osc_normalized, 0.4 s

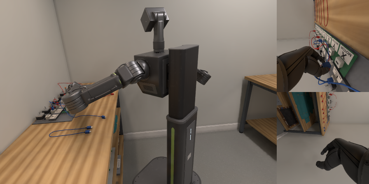R 360 -528 138, 48 -53 -70, 77 63 5, 13, tips 13 21 104, 13 57 105, 5 37 62, -8 34 55, -18 33 50. L 599 349 78, 52 49 -70, -70 71 -2, 6, tips 14 -27 104, 13 -52 105, 6 -38 53, -9 -36 47, -18 -35 43. Base. Camera -495 798 526, 63 -69 -36, -75 -65 -6

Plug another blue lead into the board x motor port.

[0.000, 0.000, 0.000, 0.000, 0.000, 0.000, 0.67, 0.000, 0.000, 0.000, 0.000, 0.000, 0.000, 0.000, 0.000, 0.000, 0.000, 0.000, 0.000, 0.000, 0.000, 0.000, 0.005, 0.002, -0.013, 0.000, 0.000, 0.000, 1.00, -0.011, 0.041, 0.012, -0.009, -0.032, 0.012, 0.000, 0.006, 0.012, 0.001, 0.007, 0.014, -0.002, 0.006, 0.006, 0.000, 0.000, 0.000]
